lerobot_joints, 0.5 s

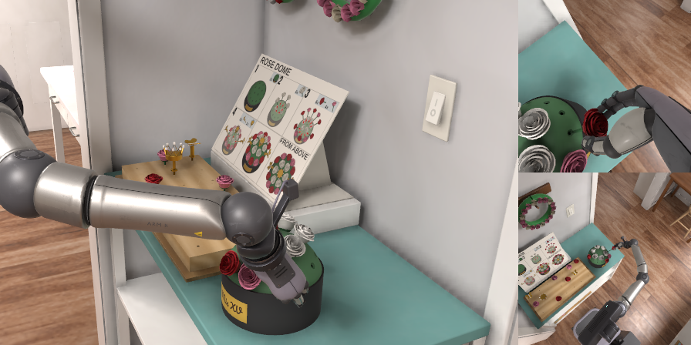R joints 103 90 72 61 -60 -67 50, 441 -535 989, 31 76 -57, 39 -65 -65, 36, tips 13 14 104, 20 62 105, 6 62 105, -8 36 47. Torso joints 801. Base. Camera 35 -1230 1503, 42 82 -39, 89 -45 3
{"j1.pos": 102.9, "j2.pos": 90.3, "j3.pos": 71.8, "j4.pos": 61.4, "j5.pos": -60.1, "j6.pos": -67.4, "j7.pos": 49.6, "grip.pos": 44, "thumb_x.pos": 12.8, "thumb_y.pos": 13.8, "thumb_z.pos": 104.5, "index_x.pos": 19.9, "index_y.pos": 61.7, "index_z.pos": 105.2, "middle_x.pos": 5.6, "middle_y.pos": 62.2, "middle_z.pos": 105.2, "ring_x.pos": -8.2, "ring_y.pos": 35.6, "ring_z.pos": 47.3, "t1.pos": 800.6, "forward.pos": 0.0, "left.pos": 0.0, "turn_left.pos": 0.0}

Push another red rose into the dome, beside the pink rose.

{"j1.pos": 102.4, "j2.pos": 90.7, "j3.pos": 71.0, "j4.pos": 64.4, "j5.pos": -60.4, "j6.pos": -65.1, "j7.pos": 51.4, "grip.pos": 26, "thumb_x.pos": 13.9, "thumb_y.pos": 25.1, "thumb_z.pos": 102.5, "index_x.pos": 19.1, "index_y.pos": 56.2, "index_z.pos": 104.9, "middle_x.pos": 5.4, "middle_y.pos": 57.5, "middle_z.pos": 103.5, "ring_x.pos": -8.2, "ring_y.pos": 35.7, "ring_z.pos": 47.4, "t1.pos": 800.6, "forward.pos": 0.0, "left.pos": 0.0, "turn_left.pos": 0.0}
